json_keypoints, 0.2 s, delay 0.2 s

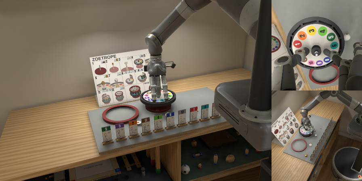R 647 242 864, -4 0 -100, -99 13 4, 43, tips 0 -35 175, 30 113 166, 0 31 178, -30 113 166. Base. Camera -548 529 1414, 91 -13 -40, -17 -98 -7
{"arm": {"points": [652.4, 242.0, 983.5, 678.7, 238.0, 862.3, 616.2, 246.1, 864.8], "thumb": [0.0, -35.3, 175.3], "index": [30.3, 112.8, 166.4], "middle": [0.0, 31.1, 177.7], "ring": [-30.3, 113.1, 166.2]}, "base": [0.0, 0.0, 0.000]}

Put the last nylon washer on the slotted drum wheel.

{"arm": {"points": [652.8, 241.8, 1008.1, 679.6, 237.8, 886.8, 615.9, 246.0, 889.5], "thumb": [0.0, -34.8, 175.3], "index": [30.3, 123.8, 157.4], "middle": [0.0, 31.7, 177.6], "ring": [-30.3, 124.4, 157.7]}, "base": [0.1, 0.0, 0.000]}
